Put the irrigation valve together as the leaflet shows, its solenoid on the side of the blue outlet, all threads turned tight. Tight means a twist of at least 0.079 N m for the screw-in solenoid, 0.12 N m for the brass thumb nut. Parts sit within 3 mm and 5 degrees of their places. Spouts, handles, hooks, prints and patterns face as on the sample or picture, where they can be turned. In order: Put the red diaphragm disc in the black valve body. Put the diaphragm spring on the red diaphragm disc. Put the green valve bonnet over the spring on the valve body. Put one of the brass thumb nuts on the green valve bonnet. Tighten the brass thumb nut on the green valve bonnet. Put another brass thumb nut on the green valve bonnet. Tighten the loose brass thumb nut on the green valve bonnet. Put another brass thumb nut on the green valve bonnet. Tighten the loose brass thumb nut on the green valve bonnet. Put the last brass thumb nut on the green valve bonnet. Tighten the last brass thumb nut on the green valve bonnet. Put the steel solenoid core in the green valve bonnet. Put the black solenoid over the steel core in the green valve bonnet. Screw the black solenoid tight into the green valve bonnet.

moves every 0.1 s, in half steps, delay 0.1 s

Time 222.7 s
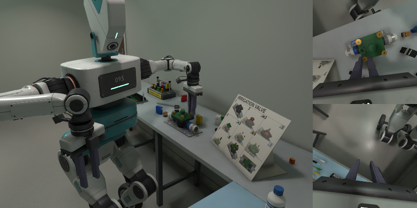C521 R442622395500600500552500585039e367558386 L545634547500600501479499598018e515575615

L500500500499590502510e497506501
L500500500500554500507
L500500500500518500500
hold
L500500500500492500500
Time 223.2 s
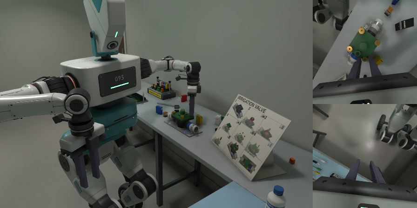C521 R442622395500600500552500585039e367557386 L545634547500600500523500597028e515575615

L499500502500458500500
L500500500500422500500
L500500500500406500500
L500500500501404498500e499506502
L500500500500404500500
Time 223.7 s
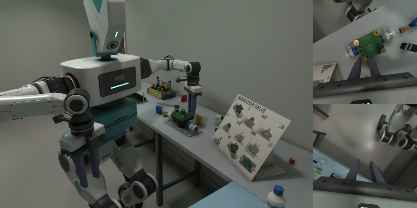C521 R442622395500600500552500585039e367557386 L545634547500600500456500590025e515575615

L500500500500404500500
L500500500500404500500
L500500500500412500500e500504500
L500500500500446500500
L500498500500480500500
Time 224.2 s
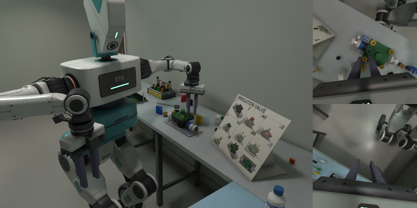C521 R442622395500600500552500585039e367558386 L545634547500600500405500532025e515576615

hold
L500500500500502500485
hold
L500502500500500500500
hold
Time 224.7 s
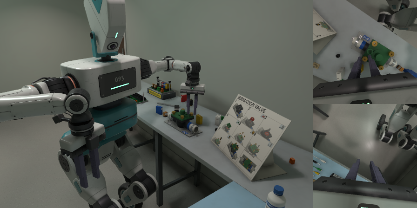C521 R442622395500600500552500585039e367558386 L545634547500600500405500531021e515575615

L500500500
hold
L500500500500506500500
L500500500500542500500
L500500500500578500500
